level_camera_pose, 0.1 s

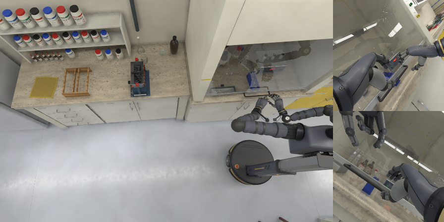R 940 1574 716, -33 53 78, -21 -85 48, 49, tips 15 15 124, 21 79 125, 4 79 125, -12 80 122, -28 82 109. L 834 1508 656, 38 77 52, -45 64 -62, 44, tips 15 -17 124, 24 -76 125, 6 -76 125, -10 -40 66, -21 -39 60. Base. Camera 1690, -1 93 36, 100 1 0
R735894429467553578479415548049t500500500i500500500m500500500r500500500l500500500 L709877414538577552455564438044t500500500i500500500m500500500r500500500l500500500 B500500500

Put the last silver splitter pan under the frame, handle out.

R735894430467553578479415548047t500502500i500498500m500497500r500497500l500497500
